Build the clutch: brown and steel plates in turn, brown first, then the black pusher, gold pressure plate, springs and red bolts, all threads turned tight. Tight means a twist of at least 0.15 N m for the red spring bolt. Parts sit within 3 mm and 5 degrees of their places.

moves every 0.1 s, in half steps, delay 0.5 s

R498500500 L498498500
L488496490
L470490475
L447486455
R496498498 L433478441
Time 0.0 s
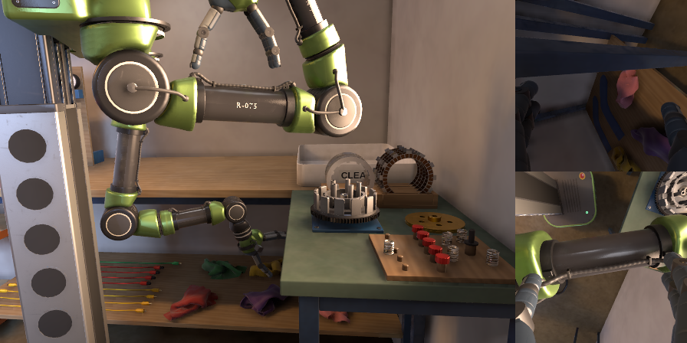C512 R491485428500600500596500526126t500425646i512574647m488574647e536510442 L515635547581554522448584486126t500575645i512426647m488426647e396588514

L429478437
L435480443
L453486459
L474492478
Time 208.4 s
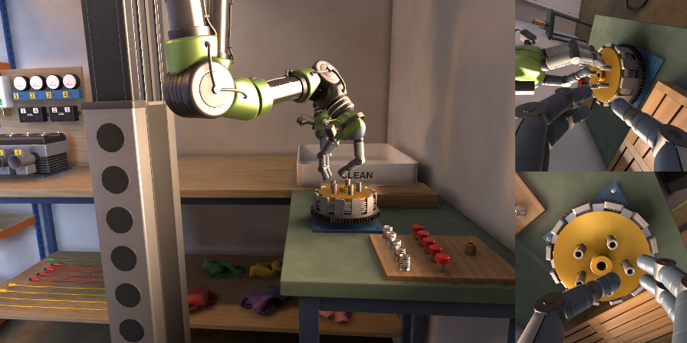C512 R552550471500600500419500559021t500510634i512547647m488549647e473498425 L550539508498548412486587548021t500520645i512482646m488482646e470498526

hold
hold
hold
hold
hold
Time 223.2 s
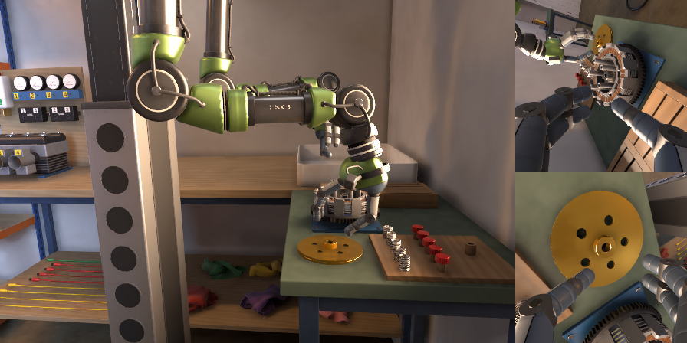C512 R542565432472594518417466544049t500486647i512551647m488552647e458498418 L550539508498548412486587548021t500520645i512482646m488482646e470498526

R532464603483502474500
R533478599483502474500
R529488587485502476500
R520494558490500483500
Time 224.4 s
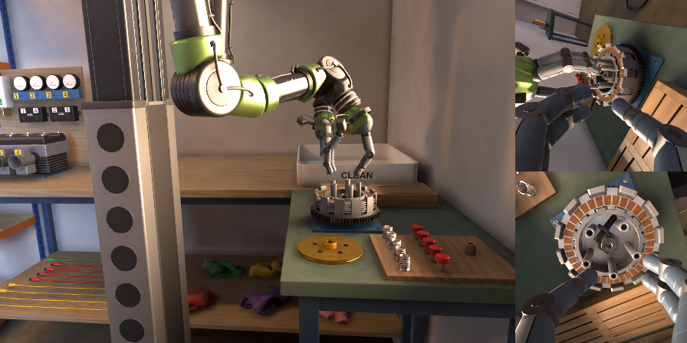C512 R557547474500600499413500550047t500488647i512552647m488552647e476498427 L550539508498548412486587548021t500520645i512482646m488482646e470498526

Rm500514497
Rt500504498m500512497
Ri500499500m500508498
Rm500507498
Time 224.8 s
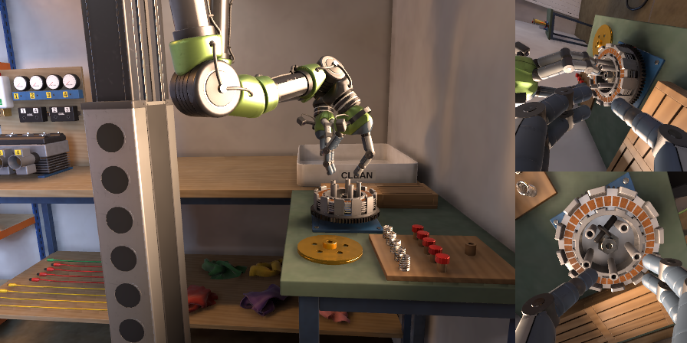C512 R557547474500600500413500550047t500488647i512552647m488552647e476498427 L550539508498548412486587548021t500520645i512482646m488482646e470498526

Rm500506499
Rm500505499
Rm500505499
Rm500505498
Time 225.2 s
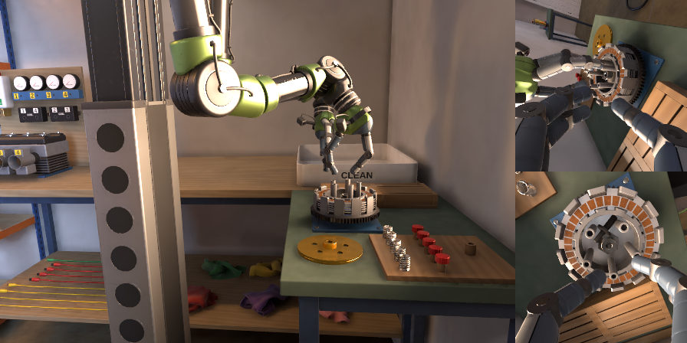C512 R557547474500600500413500550041t500497643i512540646m488569645e476498427 L550539508498548412486587548021t500520645i512482646m488482646e470498526

Rm500505498
Rm500505498
Rm500504498
R498500498500498500500m500502499
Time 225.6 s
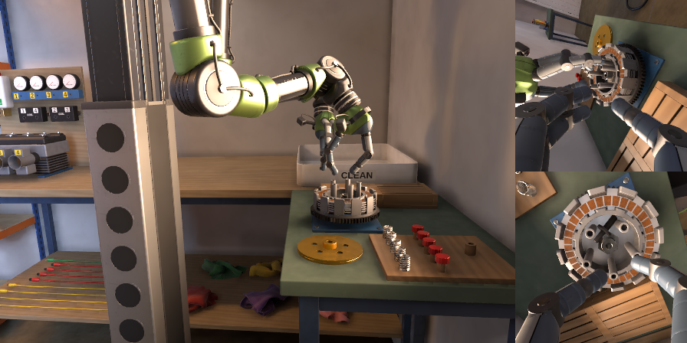C512 R557547474500600500413500550044t500498642i512540646m488579643e476498427 L550539508498548412486587548021t500520645i512482646m488482646e470498526

R499502492506490501500m500502499
R500504486512482502500m500501500
R501506480517472504500m500501500
R501508478519468504500m500501499
R503508475521464503500m500502499
R503508475523464503500
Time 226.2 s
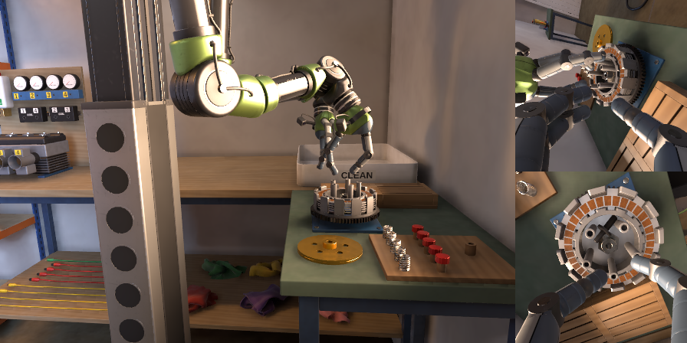C512 R557548474500600500413500549048t500498642i512540646m488586640e476498427 L550539508498548412486587548021t500520645i512482646m488482646e470498526

R503508477523464503500m500501500
R503508477523466503500m500501500
R503506479520468501500
R504504481518472502500
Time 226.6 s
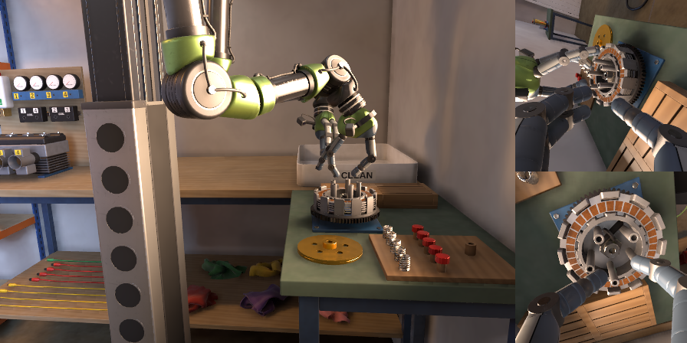C512 R557549471496600509406494534048t500498642i512540646m488587640e472498423 L550539508498548412486587548021t500520645i512482646m488482646e470498526

R500504488512480500500
hold
hold
hold
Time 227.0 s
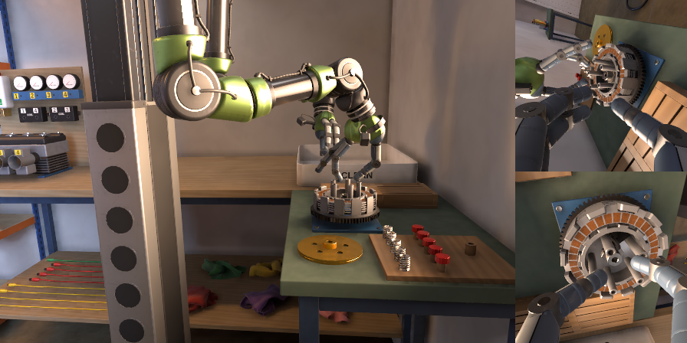C512 R558550467491597521401488512049t500498642i512540646m488590639e468498420 L550539508498548412486587548021t500520645i512482646m488482646e470498526

hold
hold
hold
hold
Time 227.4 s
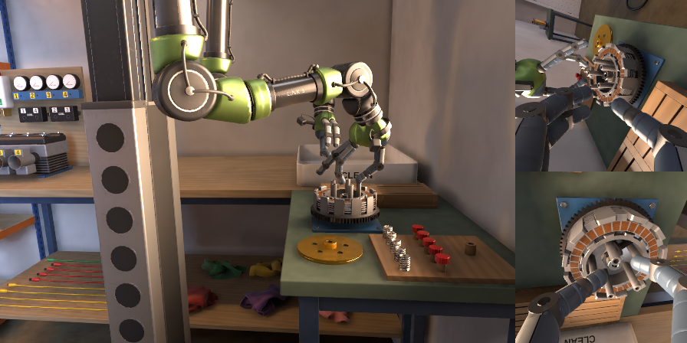C512 R558551465488596527401487500050t500498642i512540646m488590639e467498419 L550539508498548412486587548021t500520645i512482646m488482646e470498526

hold
R496502501
R496506501
R496510502
R496512502
R496512502
R496514501
R496512501
R496514502
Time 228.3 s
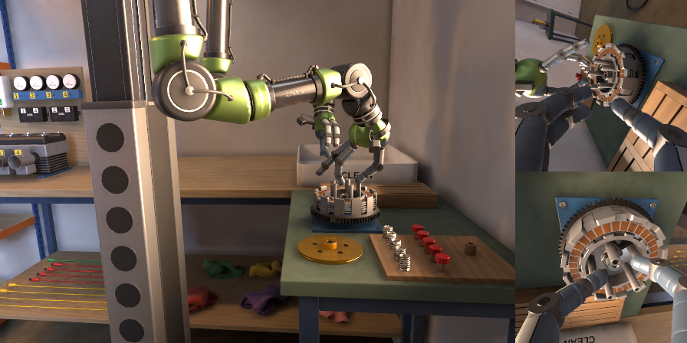C512 R558552465488596527401487500050t500498642i512540646m488590639e467498419 L550539508498548412486587548021t500520645i512482646m488482646e470498526

R496512502
R496514502
R498512502
R496512502
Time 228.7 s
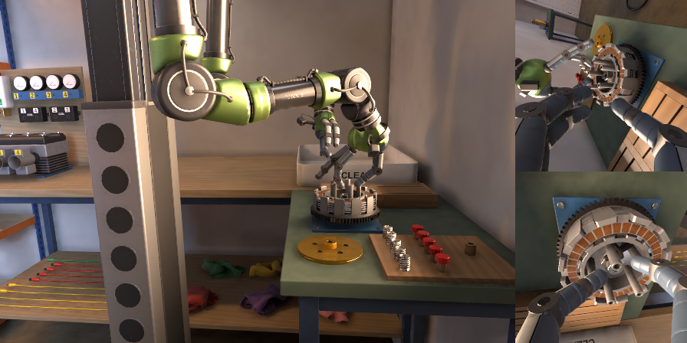C512 R558554466488596527401487500050t500498642i512540646m488590639e467498419 L550539508498548412486587548021t500520645i512482646m488482646e470498526

R496512502
R496514501
R496514501
R496512502
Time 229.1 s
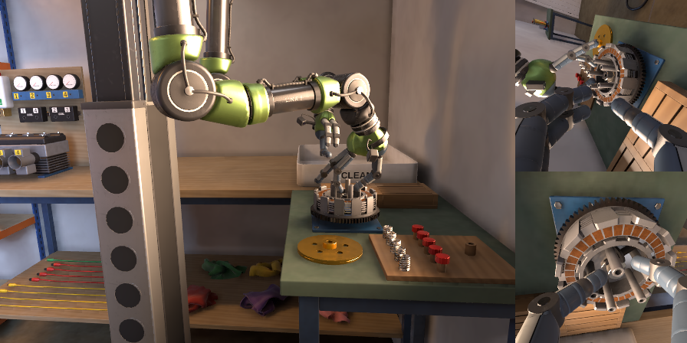C512 R557557466488596527401487500050t500498642i512540646m488590639e467498419 L550539508498548412486587548021t500520645i512482646m488482646e470498526

R496510502
R496508502
R498506500
R498504500
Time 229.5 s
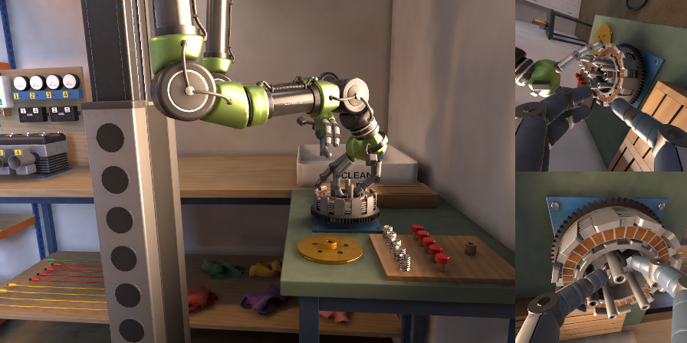C512 R557559467488596527401487500050t500498642i512540646m488590639e467498419 L550539508498548412486587548021t500520645i512482646m488482646e470498526

hold
Rt500500499
Ri500500501
Rt500500499
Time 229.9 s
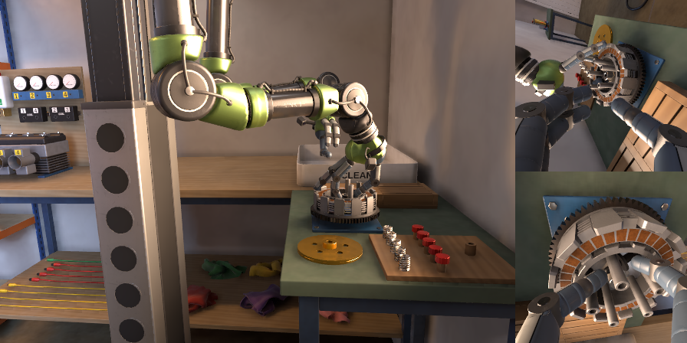C512 R557561467488596527401487500050t500498642i512540646m488590639e467498419 L550539508498548412486587548021t500520645i512482646m488482646e470498526

Rt500504497i500501501
Rt500506496
Rt500503499i500502500
Rt500500501
Ri500503499
Ri500503498
hold
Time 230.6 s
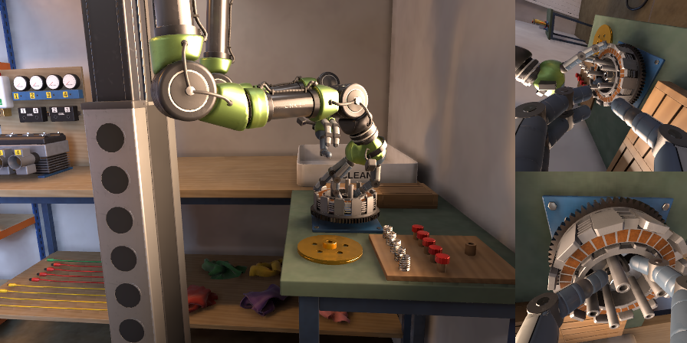C512 R557562467487596527401487500048t500499641i512539647m488590639e467498419 L550539508498548412486587548021t500520645i512482646m488482646e470498526

Ri500504499
Ri500503500
Ri500502501
Ri500499501
Ri500497502
Ri500496502
hold
Ri500500501
R500500500498502502500i500502499
R500502500497502506500i500504498
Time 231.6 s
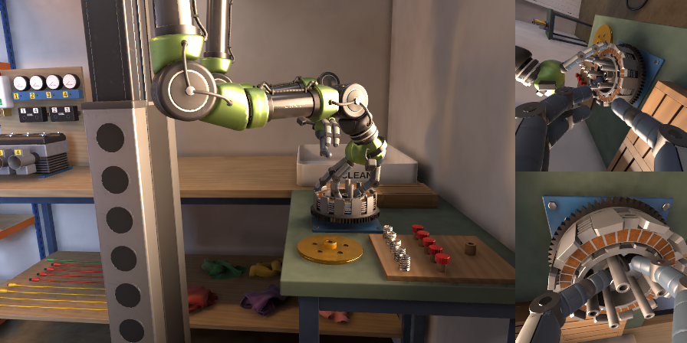C512 R557562467487596527401487500046t500501640i512539646m488590639e467498419 L550539508498548412486587548021t500520645i512482646m488482646e470498526

R500504500497502510500
R498504500497502510500i500502499
Ri500501500
Rt500499500i500500501
R498500498500500502500t500499501i500499502
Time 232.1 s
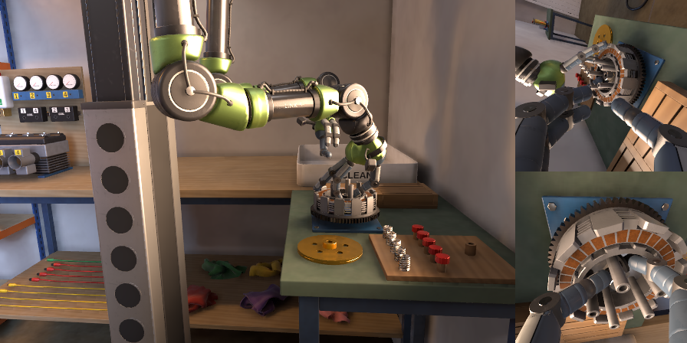C512 R557562467487596526401486501045t500501640i512538647m488590639e467498419 L550539508498548412486587548021t500520645i512482646m488482646e470498526

Rt500498501i500498502
R498500500
Rt500501500i500492500
Rt500502499i500490499
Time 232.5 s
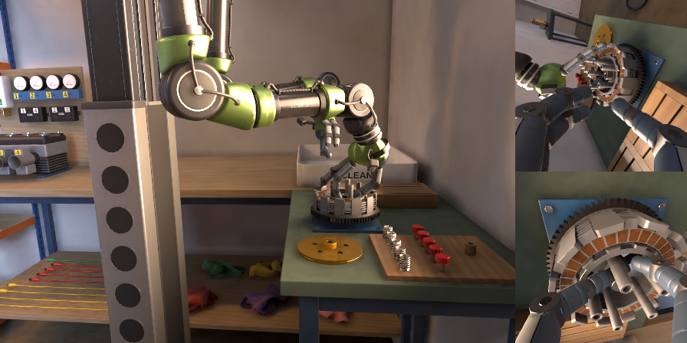C512 R557562467482595525402481502046t500502640i512540646m488590639e470498420 L550539508498548412486587548021t500520645i512482646m488482646e470498526

Rt500503499
Rt500504498
hold
Rt500504497
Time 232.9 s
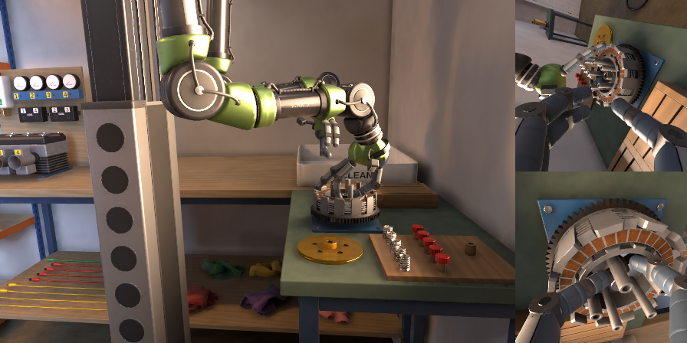C512 R557562467481595525402480501046t500501640i512538648m488590639e471498421 L550539508498548412486587548021t500520645i512482646m488482646e470498526

hold
hold
hold
hold
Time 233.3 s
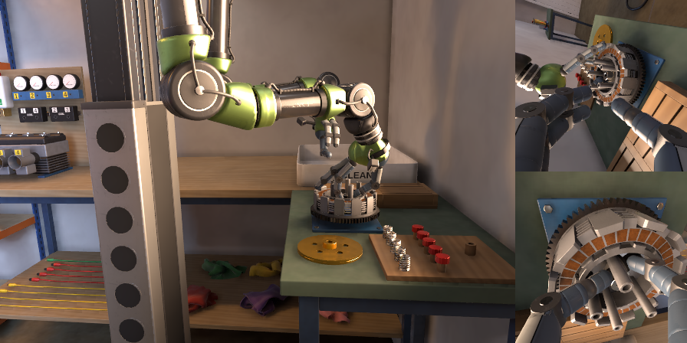C512 R557562467481595525402480502043t500502640i512535648m488590639e471498421 L550539508498548412486587548021t500520645i512482646m488482646e470498526

R498500498
R498498498
R498496498
hold
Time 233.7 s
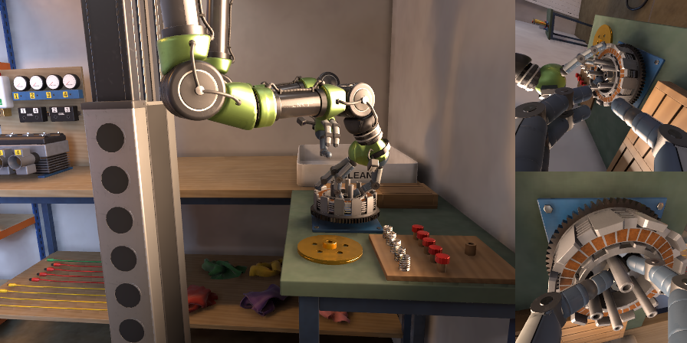C512 R557562467481595525402480502042t500504638i512535648m488590639e471498421 L550539508498548412486587548021t500520645i512482646m488482646e470498526

R498494500t500496502
Rt500496503
R500494500t500497502
Ri500496499
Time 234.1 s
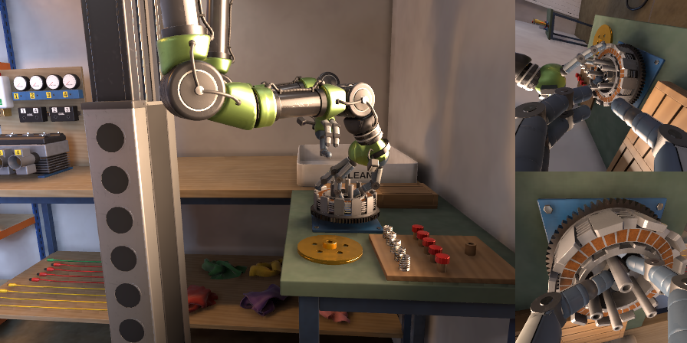C512 R557562467481595525402480502040t500504638i512534648m488590639e471498421 L550539508498548412486587548021t500520645i512482646m488482646e470498526

Ri500495499
hold
hold
hold
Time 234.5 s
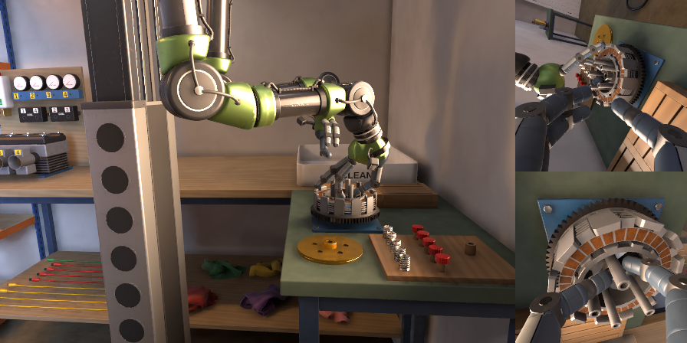C512 R557561467481595525402480502041t500502639i512530647m488590639e470498421 L550539508498548412486587548021t500520645i512482646m488482646e470498526

hold
hold
R496498499
R494494499
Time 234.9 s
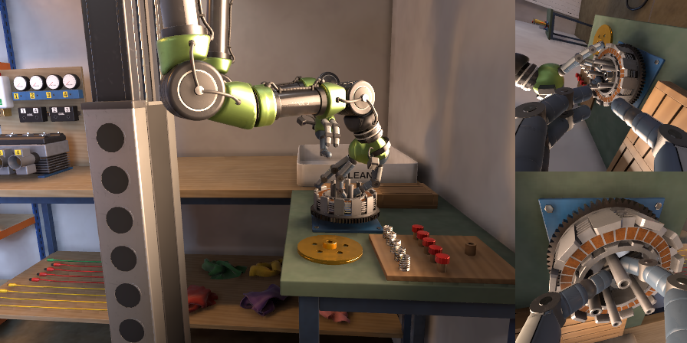C512 R557561467481595525402480502039t500502640i512528646m488590639e471498421 L550539508498548412486587548021t500520645i512482646m488482646e470498526

R492488497
R494480497
R496470497i500499500
R498460496
R499448496
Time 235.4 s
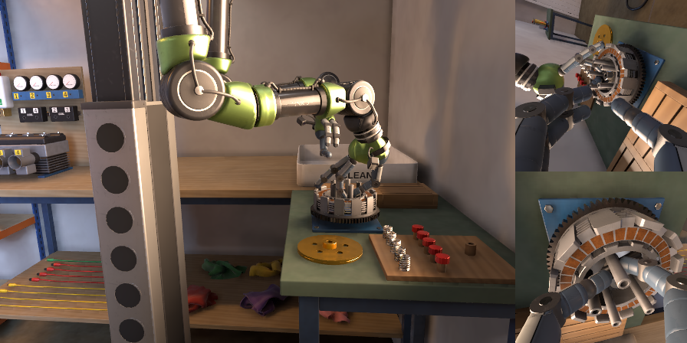C512 R557561467481595525402480502039t500502640i512527646m488590639e470498421 L550539508498548412486587548021t500520645i512482646m488482646e470498526

R500442498498502500500
R495456505492510497500
R487478512483518494500
R480496517477528491500
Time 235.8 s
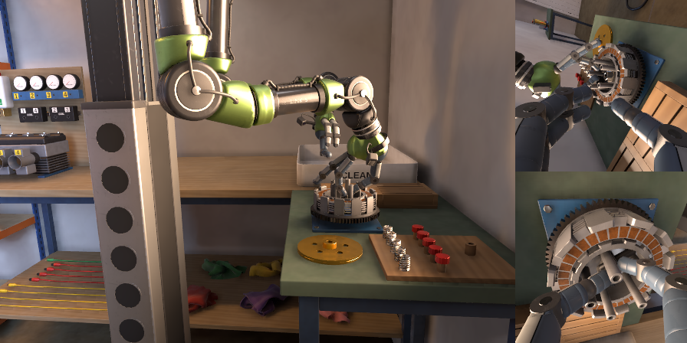C512 R556558467481595525402480502038t500502640i512526646m488590639e469498420 L550539508498548412486587548021t500520645i512482646m488482646e470498526

R476502519472532489500
R477504521472534489500
R477504521470534490500
R477504521470536490500
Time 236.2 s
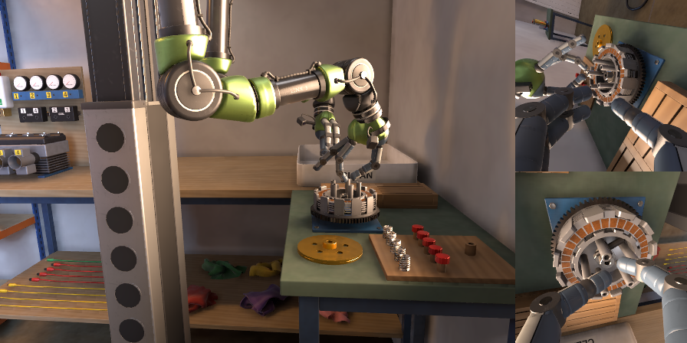C512 R556549466482595524402481504038t500502640i512525646m488590639e469498420 L550539508498548412486587548021t500520645i512482646m488482646e470498526

R477502521470536488500
R477504521470536488500
R477502523470534490500
R479502521473532491500
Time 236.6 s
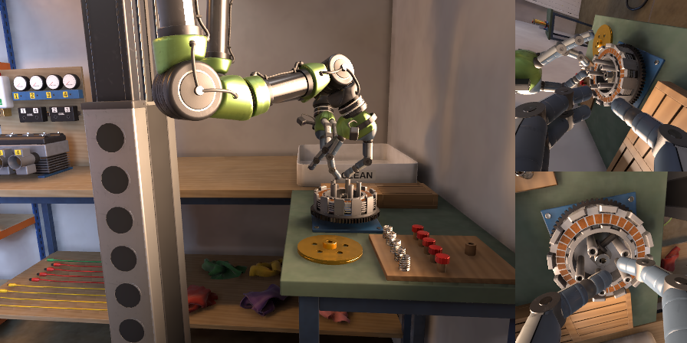C512 R553549469490599513403487521038t500502640i512525646m488590639e469498420 L550539508498548412486587548021t500520645i512482646m488482646e470498526

R480502519477528491500
R485502512483520494500
hold
hold
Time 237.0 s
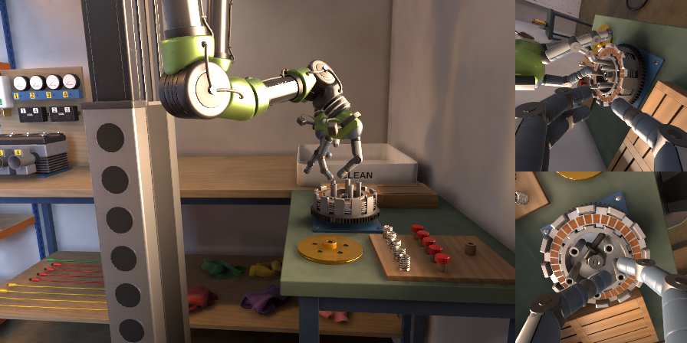C512 R550550473499600494411501545038t500502640i512525646m488590639e472498424 L550539508498548412486587548021t500520645i512482646m488482646e470498526

R498498496
hold
Rt500492505i500496501
Rt500491503
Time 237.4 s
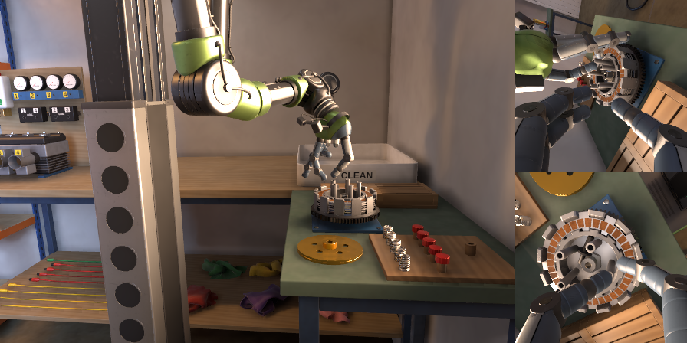C512 R546551476502598480420514559038t500502640i512525646m488590639e476497431 L550539508498548412486587548021t500520645i512482646m488482646e470498526

Rt500491503i500496501
Rt500493501i500496501
Rt500492501i500495500
Rt500492502i500494500
